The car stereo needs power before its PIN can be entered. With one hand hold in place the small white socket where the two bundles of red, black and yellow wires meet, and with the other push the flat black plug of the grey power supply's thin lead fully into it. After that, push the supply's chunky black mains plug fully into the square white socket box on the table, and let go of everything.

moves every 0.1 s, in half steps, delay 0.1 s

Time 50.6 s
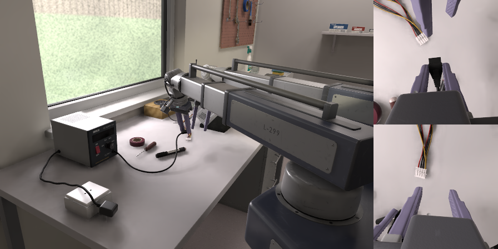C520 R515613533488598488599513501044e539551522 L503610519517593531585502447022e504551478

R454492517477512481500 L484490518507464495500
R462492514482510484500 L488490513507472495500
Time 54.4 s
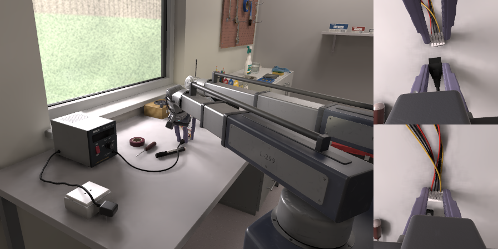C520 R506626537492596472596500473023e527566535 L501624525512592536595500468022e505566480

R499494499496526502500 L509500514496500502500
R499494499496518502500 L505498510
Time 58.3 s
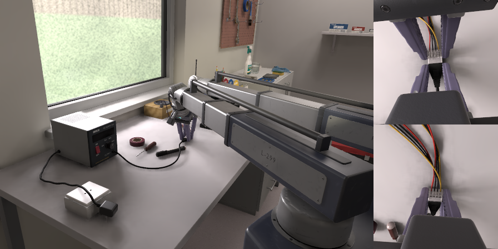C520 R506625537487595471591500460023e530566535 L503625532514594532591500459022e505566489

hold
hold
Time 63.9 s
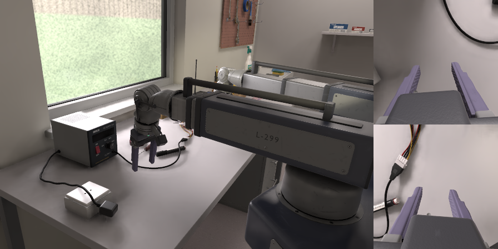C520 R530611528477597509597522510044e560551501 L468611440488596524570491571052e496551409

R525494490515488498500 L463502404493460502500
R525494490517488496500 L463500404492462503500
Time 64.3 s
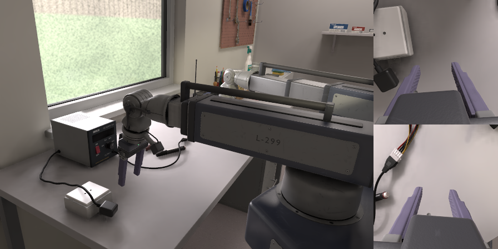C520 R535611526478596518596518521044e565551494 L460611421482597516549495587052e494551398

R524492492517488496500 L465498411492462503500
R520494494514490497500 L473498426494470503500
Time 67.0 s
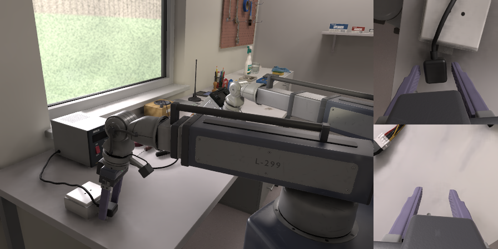C520 R539619524479594527594513530044e568560488 L452621402481598504524501597052e488560390

R503498500
L503498500500500500460
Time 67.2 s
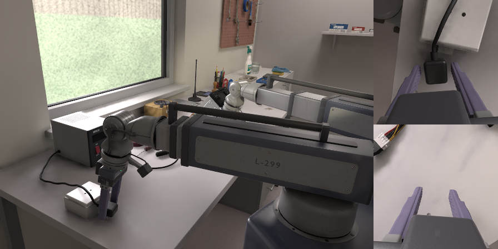C520 R539619524479594527594513530044e568560488 L453621402481598505524500597037e488560390

L500498500500500500460
hold
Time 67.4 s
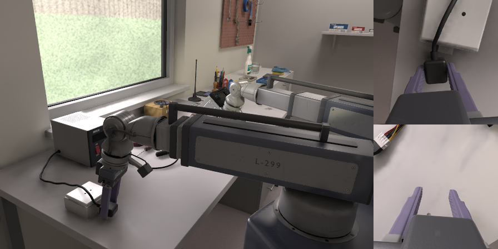C520 R539619524479594527594513530044e568560488 L453621402481598504524500597035e488560390

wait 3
R500494500 L500494500
R500482500e500484500 L500482500e500484500
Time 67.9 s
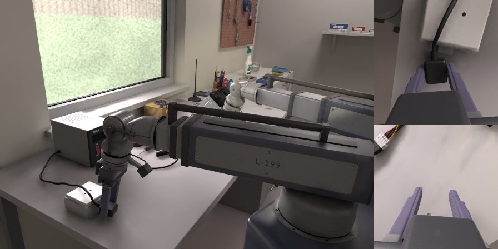C520 R539618524479594527594513530044e568560488 L452621402481598505524500597035e488560390

R500466500e500468500 L503464500e500468500
R501448501e503456497 L503448500e504456498
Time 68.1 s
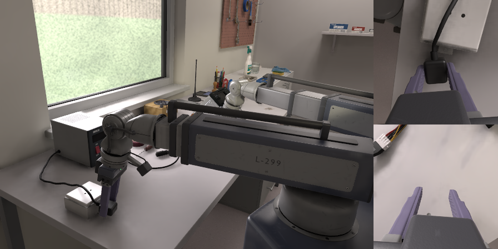C520 R539615524479594527594513530044e568557488 L453617402481598505524500597035e488557390

R501438501e505450494 L503436500e507450498
R503436500e505450494 L500436500e506450500
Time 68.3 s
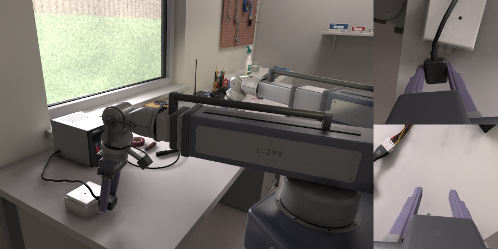C520 R539610524478594528594513530044e568552487 L453613402481598505524500597035e488552390

R501438499e504452496 L500438500e503452500
R500438500e503452497 L500436500e503452500
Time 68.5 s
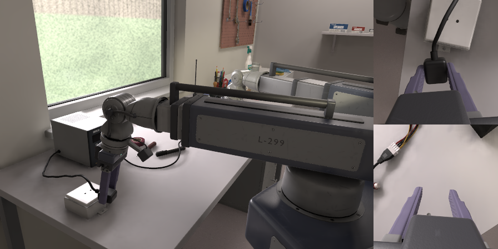C520 R539604524478593528594513531044e569547487 L452607402480598505524500597035e488547390

R500442500e499452501 L501440501e500452500
R501454501e495452506 L503452500e496452502
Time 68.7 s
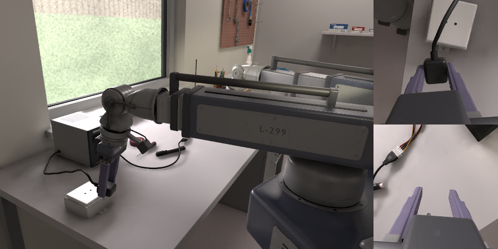C520 R539600524478593528594513531044e569542487 L452603402480598505524500597035e488542390

R501472501e495472506 L503470500e496472502
hold
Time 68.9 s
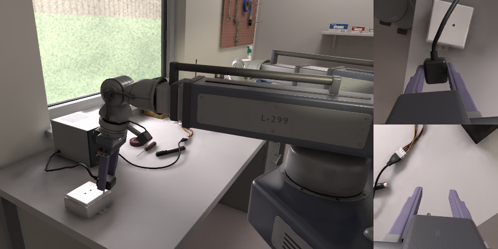C520 R539597524479594527594513530044e568538488 L453599402481598504524500597035e488538390

hold
hold
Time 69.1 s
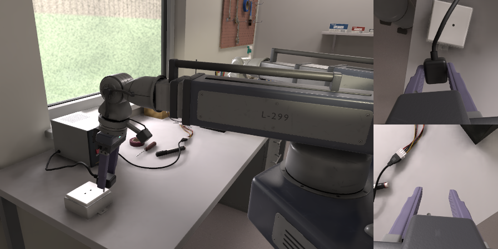C520 R539597524479594527594513530044e568538488 L453600402481598504524500597035e488538390

L484498515499508501500
L462498530499518501500
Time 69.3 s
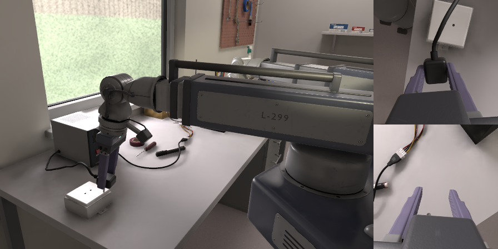C520 R539597524479594527594513530044e568538488 L452600403481598505525500597035e487538391

L440498548497530500500
L429498557497536500500
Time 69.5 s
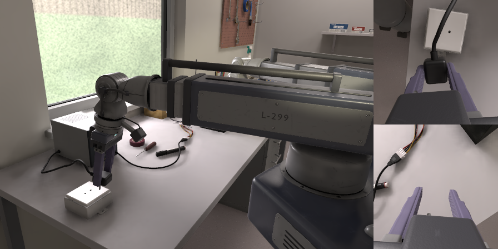C520 R539597524479594527594513530044e568538488 L446600407482598505534501594035e481538394

L436498552497532500500
L453498536499524501500
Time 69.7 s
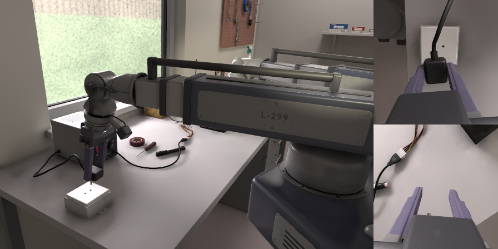C520 R539597524479594527594513530044e568538488 L439600413483598506545502589035e473538399

L477498519
hold
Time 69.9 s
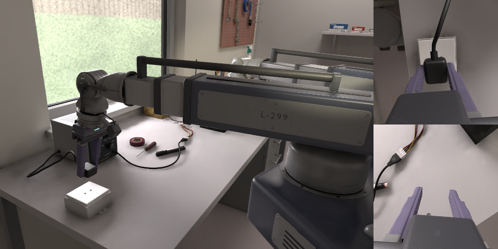C520 R539597524479594527594513530044e568538488 L436600415483598507550503587035e470538401

hold
hold
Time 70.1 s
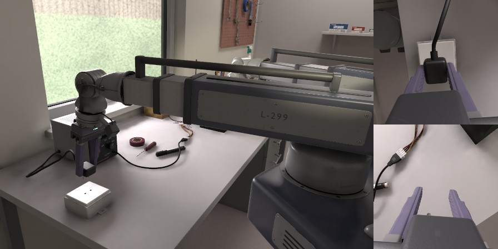C520 R539597524479594527594513530044e568538488 L436600415482598507550503587035e470538401

R501504499 L500502500
R501516499e501518499 L500516500e500518500
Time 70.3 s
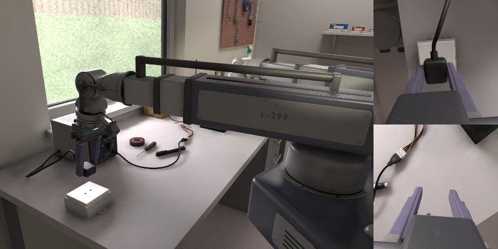C520 R539598524479594527594513530044e568538488 L436600415482598507550503587035e470538401

R501534499e500534500 L500534500e499534501
R501546501e500546500 L503544500e500546500
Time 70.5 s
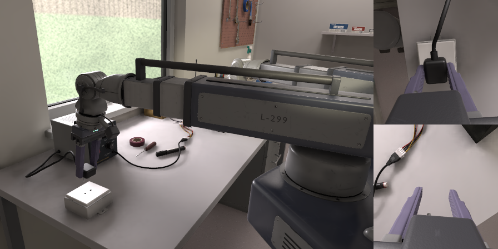C520 R539601524479594527594513530044e568541487 L436604415482598507550503587035e470541401

R501544501e500546500 L503544500e500546500
R501532501e500534500 L501532501e500534500
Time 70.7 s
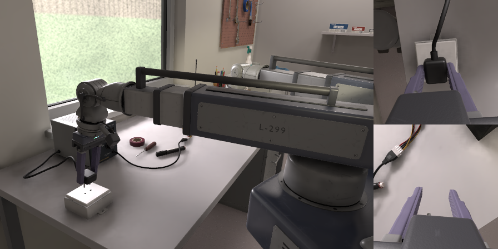C520 R539606524479594527594513530044e568546488 L436609415482598507550503587035e470546401

hold
hold
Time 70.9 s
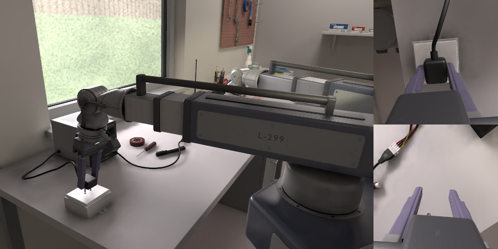C520 R539607524479594527594513530044e568548488 L436610415482598507550503587035e470548401

hold
hold
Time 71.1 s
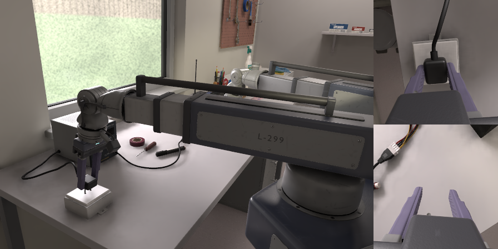C520 R539607524479594527594513530044e568548488 L436610415482598507550503587035e470548401

hold
L501498499503502497500
L501498499506502497500
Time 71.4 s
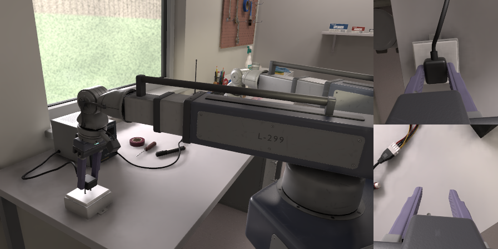C520 R539607524479594527594513530044e568548488 L436610415483598508550502587035e470548401

L501498499504502496500
L500498500501500496500
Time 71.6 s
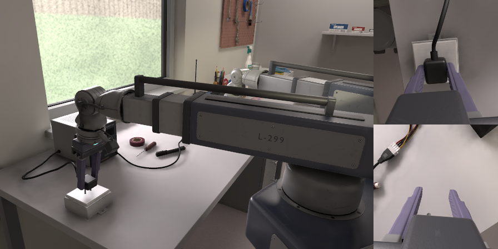C520 R539607524479594527594513530044e568548488 L436610415485598510551499586035e469548400

L501500501497500494500
L501500501495500493500
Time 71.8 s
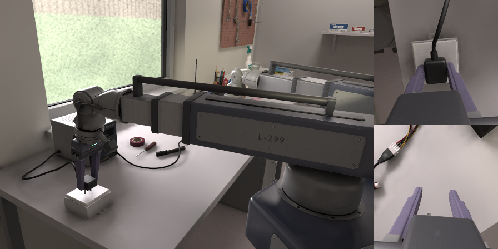C520 R539607524479594527594513530044e568548488 L436610415486599509551499586035e468548400

L500500503495500493500
L499500501495500493500
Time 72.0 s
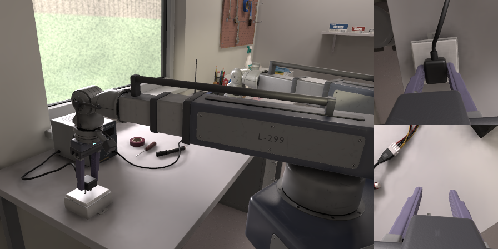C520 R539607524479594527594513530044e568548488 L436610416489599507551499586035e466548401

L499500501493500490500
L499500501492500488500
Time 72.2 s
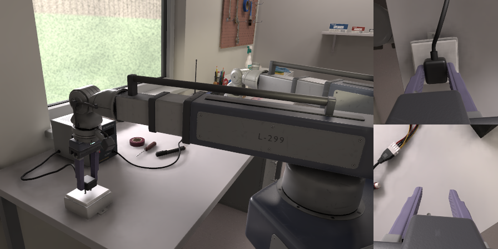C520 R539607524479594527594513530044e568548488 L436611416493600505551500586035e464548402

hold
L500498500498500496500
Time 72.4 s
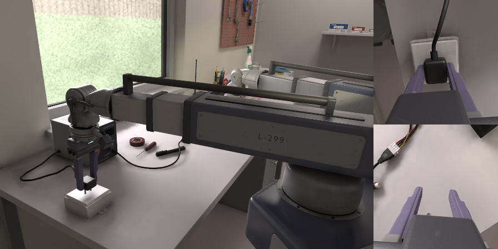C520 R539607524479594527594513530044e568548488 L435611416496600503551499586035e462548404

hold
hold
hold
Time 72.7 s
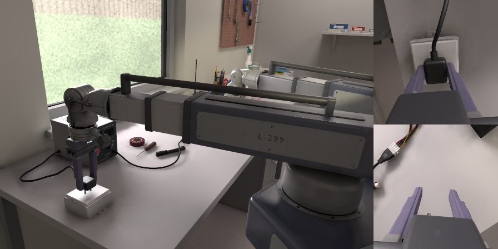C520 R539607524479594527594513530044e568548488 L435611416496600503551499586035e461548404

R500502500 L501502501
R500514500e500516500 L501514501e501516501
R501526501e500528500 L501526501e501528501
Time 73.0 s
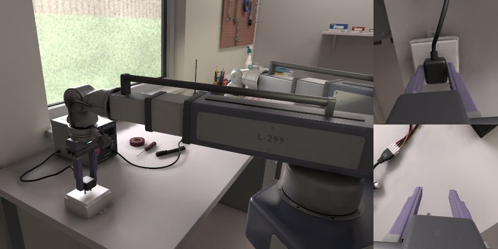C520 R539609524479594527594513530044e568549488 L436612416496600503551499586035e461549404

R503530500e501532499 L501528499e500532500
R503518500e501520499 L501518499e500520500
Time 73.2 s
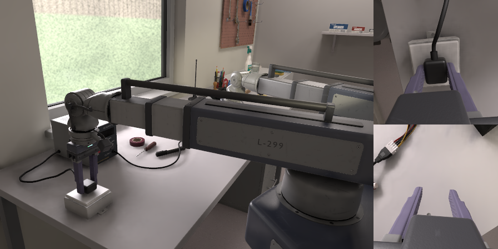C520 R540611524479594527594513530044e568552488 L436615416495600503551500586036e461552404

R500506500
hold
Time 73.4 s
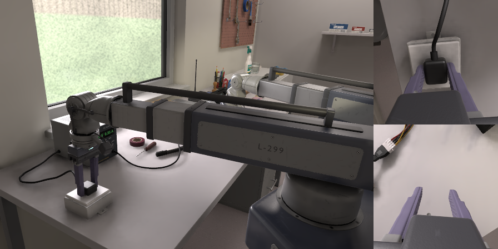C520 R540612524479594527594513530044e568553488 L436615416495600503551500586035e462553404

hold
L500502500499500499500
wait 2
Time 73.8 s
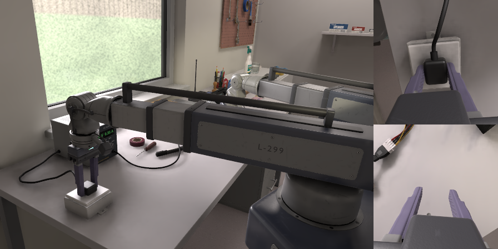C520 R540612524479594527594513530044e568553488 L436615416495600503551500586035e462553404

R497498500 L500500500
L500498500
R499496501
